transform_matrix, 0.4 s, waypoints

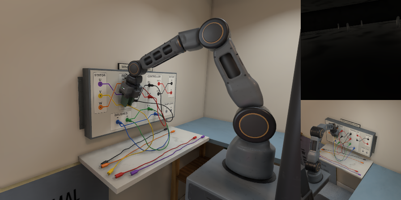R 590 108 241, 43 0 -90, 3 -100 1, 21. Base. Camera -62 615 378, 69 -71 -15, -72 -70 3
matrix: 0.900 0.033 0.434 0.590 0.035 -0.999 0.003 0.108 0.434 0.012 -0.901 0.241; gripper: 0.021
base: 0.000 0.000 0.000

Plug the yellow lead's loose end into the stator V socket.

matrix: 0.901 0.032 0.433 0.583 0.034 -0.999 0.001 0.109 0.433 0.014 -0.901 0.253; gripper: 0.027
